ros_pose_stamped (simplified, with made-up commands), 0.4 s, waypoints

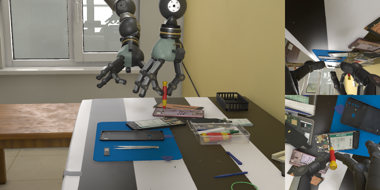R 437 88 802, -7 0 -100, -94 -32 7, 5, tips 0 -13 144, 23 78 145, 0 10 146, -23 78 145. L 347 263 786, 0 -71 -70, 100 0 0, 29, tips 0 25 129, 23 -102 129, 0 -22 131, -23 -103 129. Base. Camera 307 -1061 1051, 6 97 -22, 100 -6 0
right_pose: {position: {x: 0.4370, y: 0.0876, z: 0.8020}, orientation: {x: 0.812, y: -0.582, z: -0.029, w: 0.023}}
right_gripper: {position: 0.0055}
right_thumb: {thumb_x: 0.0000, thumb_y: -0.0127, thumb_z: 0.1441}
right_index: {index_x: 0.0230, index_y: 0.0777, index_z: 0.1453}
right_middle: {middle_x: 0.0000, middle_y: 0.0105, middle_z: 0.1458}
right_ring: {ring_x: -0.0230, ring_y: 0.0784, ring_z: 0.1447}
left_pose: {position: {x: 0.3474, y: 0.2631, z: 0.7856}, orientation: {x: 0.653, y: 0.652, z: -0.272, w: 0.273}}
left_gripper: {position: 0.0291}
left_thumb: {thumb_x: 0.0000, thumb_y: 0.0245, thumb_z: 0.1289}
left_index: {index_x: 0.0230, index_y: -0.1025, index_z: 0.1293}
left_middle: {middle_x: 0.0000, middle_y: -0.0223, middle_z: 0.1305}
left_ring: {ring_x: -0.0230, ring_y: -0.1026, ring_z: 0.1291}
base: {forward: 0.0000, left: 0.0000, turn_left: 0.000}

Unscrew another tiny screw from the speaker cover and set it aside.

right_pose: {position: {x: 0.4393, y: 0.0880, z: 0.8012}, orientation: {x: 0.812, y: -0.582, z: -0.029, w: 0.022}}
right_gripper: {position: 0.0000}
right_thumb: {thumb_x: 0.0000, thumb_y: 0.0053, thumb_z: 0.1354}
right_index: {index_x: 0.0230, index_y: 0.0777, index_z: 0.1445}
right_middle: {middle_x: 0.0000, middle_y: -0.0187, middle_z: 0.1296}
right_ring: {ring_x: -0.0230, ring_y: 0.0781, ring_z: 0.1448}
left_pose: {position: {x: 0.3473, y: 0.2631, z: 0.7855}, orientation: {x: 0.653, y: 0.652, z: -0.271, w: 0.273}}
left_gripper: {position: 0.0292}
left_thumb: {thumb_x: 0.0000, thumb_y: 0.0252, thumb_z: 0.1289}
left_index: {index_x: 0.0230, index_y: -0.1021, index_z: 0.1295}
left_middle: {middle_x: 0.0000, middle_y: -0.0222, middle_z: 0.1305}
left_ring: {ring_x: -0.0230, ring_y: -0.1020, ring_z: 0.1296}
